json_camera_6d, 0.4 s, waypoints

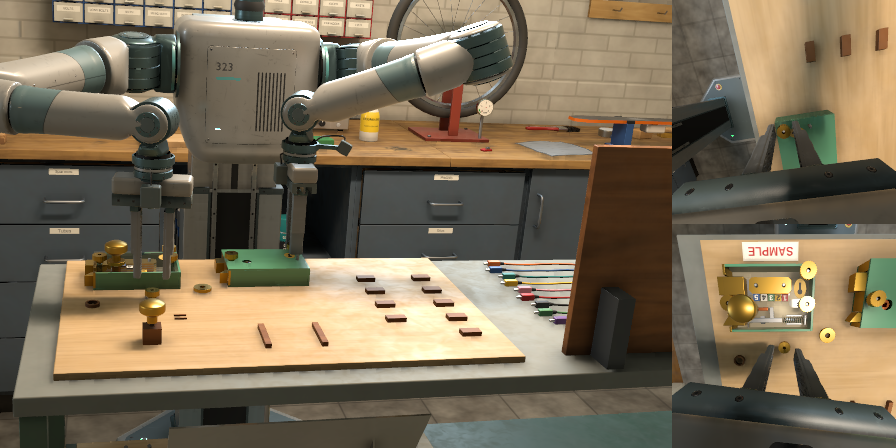R -314 79 1553, -7 96 28, 99 4 10, 37. L -81 40 1748, -7 96 28, 22 29 -93, 31. Base. Camera 1481, 7 -96 -28
{"right": {"position": [-0.314, 0.079, 1.553], "rotation": [-0.083, -0.287, 0.954, 0.994, 0.042, 0.099], "gripper": 0.037}, "left": {"position": [-0.081, 0.040, 1.748], "rotation": [0.973, 0.004, 0.232, 0.221, 0.294, -0.930], "gripper": 0.031}, "base": [0.000, 0.000, 0.000]}

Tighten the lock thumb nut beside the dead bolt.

{"right": {"position": [-0.314, 0.079, 1.554], "rotation": [-0.082, -0.286, 0.955, 0.994, 0.043, 0.098], "gripper": 0.037}, "left": {"position": [-0.081, 0.038, 1.749], "rotation": [0.380, -0.233, 0.895, 0.922, 0.172, -0.347], "gripper": 0.031}, "base": [0.000, 0.000, 0.000]}
